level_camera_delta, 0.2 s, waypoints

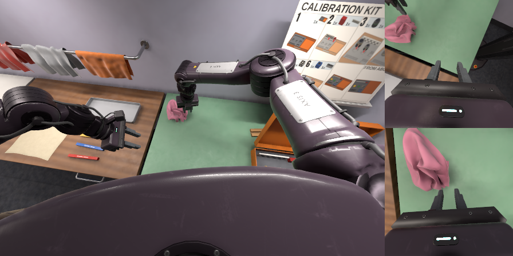R -26 618 446, -1 99 10, 99 0 15, 27. L -221 476 195, 43 90 8, 17 0 -99, 40. Base. Head -6 62. Camera 713, 0 88 47, 100 0 0

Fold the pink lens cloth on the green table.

R497512505499500500494 L500500500 B500500500
